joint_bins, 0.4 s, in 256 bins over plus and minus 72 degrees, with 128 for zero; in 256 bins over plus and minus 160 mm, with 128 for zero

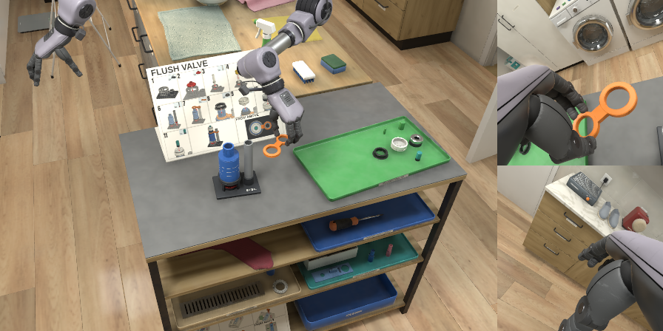R joints 44 -7 53 154 67 -143, 704 -141 1159, 0 0 -100, 87 -50 0, 96, tips 15 -12 123, 26 105 124, 5 106 125, -16 106 122, -40 102 103. L joints -6 6 90 -31 -82 91, 361 415 1026, -1 -1 -100, -7 -100 1, 32, tips 15 -22 124, 22 -69 125, 5 -69 125, -12 -43 56, -28 -40 51. Torso joints 772. Base. Camera 1226 1050 1916, -55 -48 -68, -66 75 0

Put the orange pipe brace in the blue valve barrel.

128 128 128 128 128 128 255 128 128 128 128 128 128 128 128 128 128 128 128 128 128 128 131 124 135 135 148 78 45 128 128 128 128 128 128 128 128 128 128 128 128 128 128 128 128 128 128 128
